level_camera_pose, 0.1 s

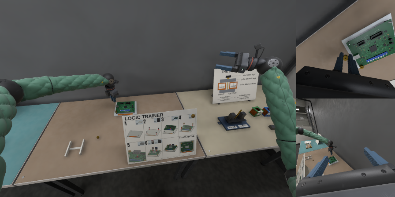R 396 288 630, -87 7 49, 47 -23 85, 110. L -290 689 733, 0 100 0, 79 0 -61, 15. Base. Camera 765, 0 68 74, 100 0 0
R599572407413507549547477585110 L427672433500600500579500439015 B500500500

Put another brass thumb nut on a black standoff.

L432672437500600500586500449000
